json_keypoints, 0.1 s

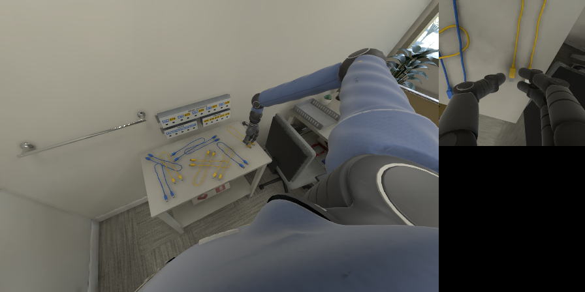R 672 -576 61, 0 0 -100, 29 -96 0, 24, tips 0 -24 177, 15 22 178, -15 22 178. Base. Head -27 51. Camera 125 -44 917, 56 -28 -78, -45 -89 0
{"arm": {"points": [672.0, -576.8, 180.8, 665.7, -555.3, 60.9, 678.2, -597.1, 60.7], "thumb": [0.0, -24.0, 176.5], "index": [15.2, 22.2, 178.1], "middle": [-15.2, 22.2, 178.1]}, "base": [0.0, 0.0, 0.000], "head": [-0.470, 0.889]}

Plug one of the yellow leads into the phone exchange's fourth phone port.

{"arm": {"points": [671.9, -576.4, 181.0, 665.7, -554.8, 61.1, 678.4, -597.1, 60.9], "thumb": [0.0, -23.9, 176.5], "index": [15.2, 22.5, 178.2], "middle": [-15.2, 22.5, 178.2]}, "base": [0.0, 0.1, 0.000]}
